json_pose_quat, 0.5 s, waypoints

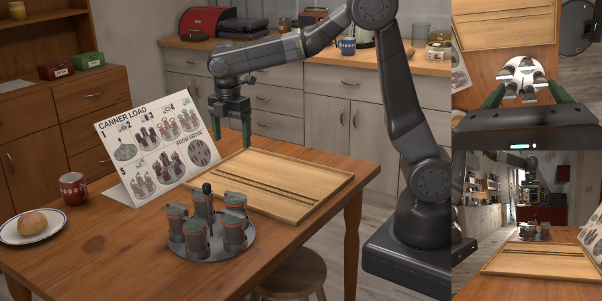R 517 202 1034, 0 0 -100, -100 -1 0, 92. Base. Camera -292 1112 1536, 62 -68 -40, -76 -65 -8
{"arm": {"position": [0.517, 0.202, 1.034], "rotation": [0.002, 0.710, -0.704, -0.001], "gripper": 0.092}, "base": [0.000, 0.000, 0.000]}

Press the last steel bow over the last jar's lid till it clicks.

{"done": true}
